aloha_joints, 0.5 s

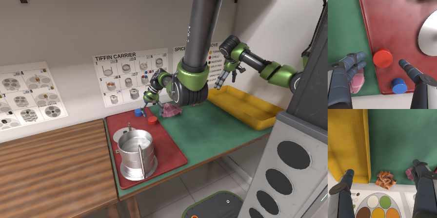R joints -17 -11 123 -44 -104 -93, 417 -202 234, 18 0 -98, -17 99 -3, 126, tips 0 -75 146, 12 74 147, -12 74 147. L joints -8 9 78 -40 -85 -92, 525 230 82, -1 0 -100, 21 98 0, 74, tips 0 46 145, 12 -45 146, -12 -45 147. Torso joints 768. Base. Camera -228 466 570, 80 -33 -50, -40 -92 -4
[-0.136, 0.152, 1.359, -0.696, -1.477, -1.597, 0.59, 0.000, 0.046, 0.145, 0.012, -0.045, 0.146, -0.012, -0.045, 0.147, -0.303, -0.188, 2.155, -0.775, -1.817, -1.631, 1.00, 0.000, -0.075, 0.146, 0.012, 0.074, 0.147, -0.012, 0.074, 0.147, 0.768, 0.000, 0.000, 0.000]

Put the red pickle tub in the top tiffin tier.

[-0.137, 0.225, 1.114, -0.719, -1.313, -1.511, 0.59, 0.000, 0.046, 0.145, 0.012, -0.046, 0.146, -0.012, -0.045, 0.147, -0.303, -0.189, 2.157, -0.775, -1.817, -1.631, 1.00, 0.000, -0.075, 0.146, 0.012, 0.074, 0.147, -0.012, 0.074, 0.147, 0.768, 0.000, 0.000, 0.000]
